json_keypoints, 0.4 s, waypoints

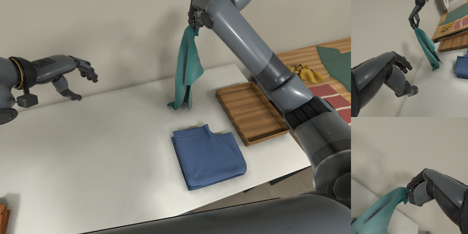R 721 -178 1278, 29 7 -95, 93 22 30, 0, tips 18 44 121, 25 62 126, 6 57 124, -13 51 121. L 502 193 1252, 20 -16 -97, -78 57 -25, 50, tips 17 -13 123, 27 -80 125, 6 -80 125, -16 -80 121. Base. Head -9 56. Camera 120 -11 1611, 55 -9 -83, -16 -99 0
{"right": {"points": [685.4, -186.5, 1392.5, 711.2, -180.6, 1275.0, 729.8, -176.2, 1281.0], "thumb": [18.2, 44.2, 121.0], "index": [24.8, 61.7, 125.9], "middle": [5.6, 56.5, 124.4], "ring": [-12.9, 50.6, 120.6]}, "left": {"points": [478.7, 212.2, 1367.7, 475.0, 213.4, 1242.8, 529.5, 173.1, 1260.4], "thumb": [16.5, -13.5, 123.5], "index": [26.6, -79.9, 124.7], "middle": [5.6, -80.2, 124.6], "ring": [-15.6, -80.2, 120.8]}, "base": [0.0, 0.0, 0.000], "head": [-0.157, 0.979]}

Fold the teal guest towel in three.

{"right": {"points": [686.0, -186.4, 1393.6, 711.8, -180.4, 1276.1, 730.4, -176.1, 1282.1], "thumb": [21.7, 69.0, 108.0], "index": [22.8, 37.8, 115.8], "middle": [5.6, 46.6, 119.4], "ring": [-13.0, 50.5, 120.6]}, "left": {"points": [479.3, 212.1, 1368.2, 475.5, 213.3, 1243.2, 530.1, 173.0, 1260.9], "thumb": [16.7, -13.6, 123.5], "index": [26.2, -80.3, 124.7], "middle": [5.6, -80.3, 124.6], "ring": [-15.7, -80.2, 120.7]}, "head": [-0.156, 0.977]}
